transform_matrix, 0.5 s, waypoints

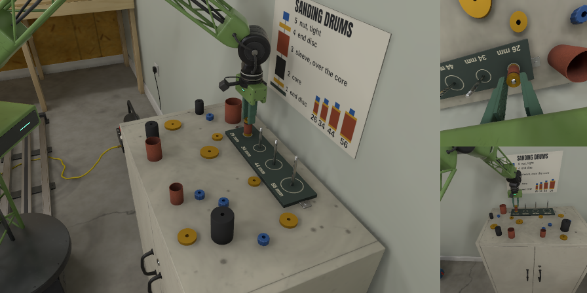R 973 167 61, 0 0 -100, -57 82 0, 25. Base. Camera 1069 -783 656, -15 79 -59, 98 20 1
matrix: -0.823 -0.568 -0.001 0.973 -0.568 0.823 -0.002 0.167 0.002 -0.001 -1.000 0.061; gripper: 0.025
base: 0.000 0.000 0.000

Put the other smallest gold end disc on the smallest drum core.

matrix: -0.823 -0.569 0.003 0.973 -0.569 0.823 -0.003 0.168 -0.001 -0.004 -1.000 0.056; gripper: 0.035
